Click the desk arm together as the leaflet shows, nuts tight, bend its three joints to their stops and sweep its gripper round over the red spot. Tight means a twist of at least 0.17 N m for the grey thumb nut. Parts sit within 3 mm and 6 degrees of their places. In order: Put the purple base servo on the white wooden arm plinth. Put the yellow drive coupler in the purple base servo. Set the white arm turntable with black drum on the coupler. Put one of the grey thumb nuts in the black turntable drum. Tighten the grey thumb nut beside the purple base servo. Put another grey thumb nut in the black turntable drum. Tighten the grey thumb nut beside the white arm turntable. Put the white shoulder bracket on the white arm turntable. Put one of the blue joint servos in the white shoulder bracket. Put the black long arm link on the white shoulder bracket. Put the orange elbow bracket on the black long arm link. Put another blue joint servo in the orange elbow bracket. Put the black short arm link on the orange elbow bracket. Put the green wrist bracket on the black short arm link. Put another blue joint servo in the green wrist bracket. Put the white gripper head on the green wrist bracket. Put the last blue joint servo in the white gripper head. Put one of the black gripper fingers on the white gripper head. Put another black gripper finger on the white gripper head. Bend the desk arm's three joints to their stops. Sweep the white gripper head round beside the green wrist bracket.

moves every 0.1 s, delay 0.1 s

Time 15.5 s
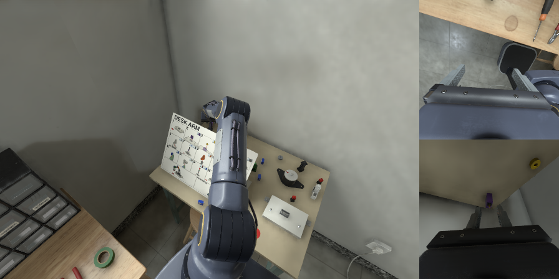C549 R503695458500584554400500500036e519601364 L389626161500600500541500591110e463560137

R499518511500508500500
R498520512500506500500
R501516510
R501508505501500500500
hold
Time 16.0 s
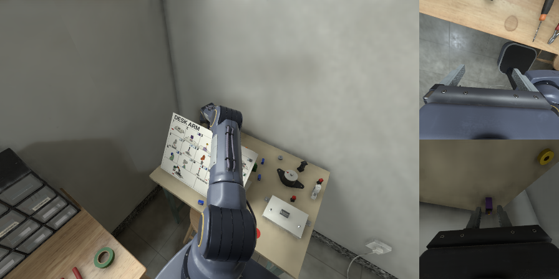C549 R503703463504584554400500508036e514612366 L389626161500600500541500591110e463560137

hold
R500498499500500500464
hold
hold
hold
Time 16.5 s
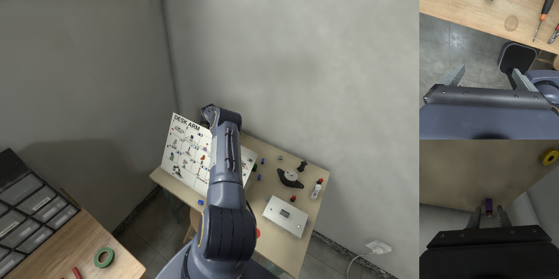C549 R503704463504584554400500507032e514613366 L389626161500600500541500591110e463560137

hold
hold
hold
hold
R505482493500504500500
R510465484500509500500
